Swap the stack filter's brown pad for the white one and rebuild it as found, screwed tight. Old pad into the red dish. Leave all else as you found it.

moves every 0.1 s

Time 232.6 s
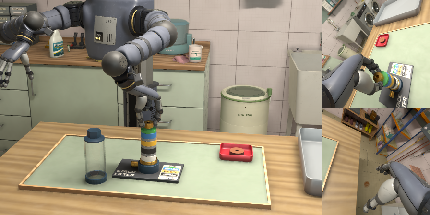C520 R373620645500600500442500419096t515488623i521606624m504606625r487607622l472604602e342592729 L491635581500600500417500444026t515474625i524434626m506434626r490460566l479461559e502577638

L500500500500518500500t501490498i500503499m500504498r500500498l500500499
L500500500500531500500t501483496i499506498m500506497r500500497l501500497
L500500500500544500500t500483495i499507498m500507497
L501500500500551500500i499508498m500508497r500500497l501499497e541488512
L501500500500553500500m500509497r500500497
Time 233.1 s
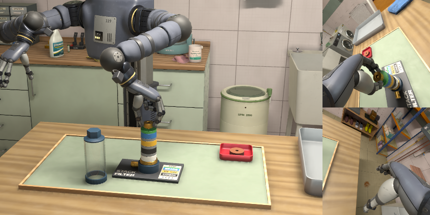C520 R373620645500600500442500419096t515488623i521606624m504606625r487607622l472604602e342592729 L491635581500600500400500504023t515472624i524435625m506435625r490460563l479461556e517572641

L501500500500553500500l500500498
L500500500500553500500m500508497r500500497l500500498
L500500500500553501500
L500500500500554501500r500499497l500499498e543508526
L500500500500554500500
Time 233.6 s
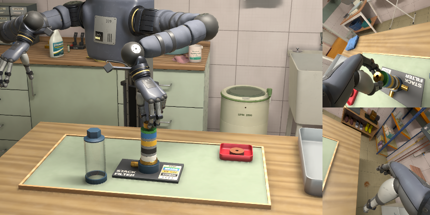C520 R373620645500600500442500418096t515488623i521606624m504606625r487607622l472604602e342592729 L491635581500600500448500586023t515473624i524435625m506435625r491460559l479460553e541573653

L500500500500553500500
L500500500500550500500r499499499l500499498
L500500500500545501500
L500500500500542501500
L500500500500539500500r500499499
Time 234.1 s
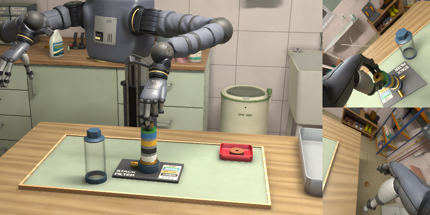C520 R373620645500600500442500419096t515488623i521606624m504606625r487607622l472604602e342592729 L491635581500600500534500594023t515472624i524435625m506435625r490458557l478459551e553579663

L500500500500538500500
L501500500501537500500
L501500500500538500500
L500500500500539500500
L500500500500541500500
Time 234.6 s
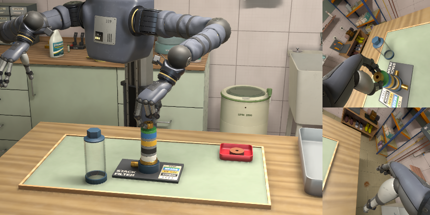C520 R373620645500600500442500419096t515488623i521606624m504606625r487607622l472604602e342592729 L491635581500600500586500550023t516472624i524435625m506435625r490458556l478459551e550578660

L500500500500547500500
L500500500500552500500
L500500500501553500500
L500500500501549499500
L500500500500540499500t498485496r500499499
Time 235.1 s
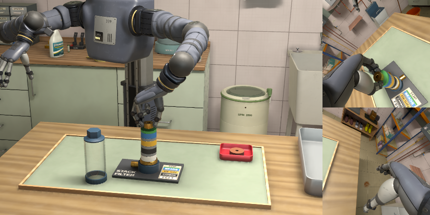C520 R373620645500600500442500419096t515488623i521606624m504606625r487607622l472604602e342592729 L491635581500600500593500464022t517472624i524434625m506435625r490458556l478459551e527580645

L500500501500528499500
L500500501501515499500
L500500501501505499500
hold
hold
